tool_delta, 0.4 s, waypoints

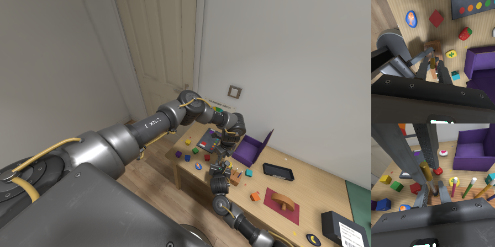R 214 722 381, 26 50 83, 95 0 -30, 26. L 215 663 385, 0 100 0, 87 0 49, 24. Base. Camera 828, 0 70 71, 100 0 0

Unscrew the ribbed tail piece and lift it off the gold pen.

R500500500500500500480 L500500500500500500482 B500500500
